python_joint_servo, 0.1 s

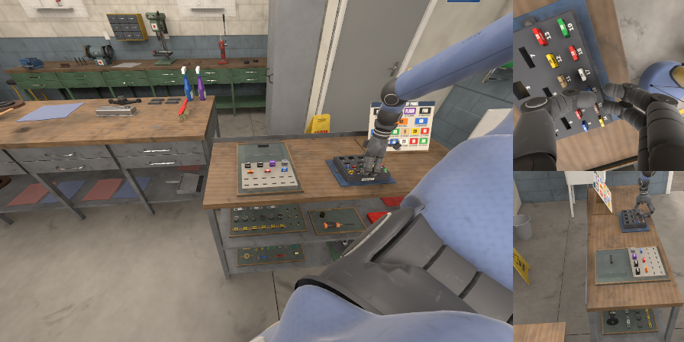R joints 10 126 -53 110 -45 24 -28, 327 -842 63, -6 4 -100, -58 81 7, 8, tips 0 -14 155, 15 17 160, -15 16 160. Torso joints 647. Base. Head -37 40. Camera 119 -59 612, 61 -46 -65, -61 -80 0
arm.servo_j([0.166, 2.204, -0.916, 1.915, -0.785, 0.420, -0.485])
arm.gripper.move(0.008)
arm.move_thumb(0.000, -0.014, 0.155)
arm.move_index(0.015, 0.017, 0.160)
arm.move_middle(-0.015, 0.016, 0.160)
torso.move(0.647)
base.move(0.000, 0.000, 0.000)
head.move(-0.650, 0.700)

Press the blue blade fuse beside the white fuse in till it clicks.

arm.servo_j([0.153, 2.187, -0.920, 1.909, -0.779, 0.413, -0.485])
arm.gripper.move(0.015)
arm.move_thumb(0.000, -0.021, 0.162)
arm.move_middle(-0.015, 0.017, 0.161)
head.move(-0.648, 0.701)
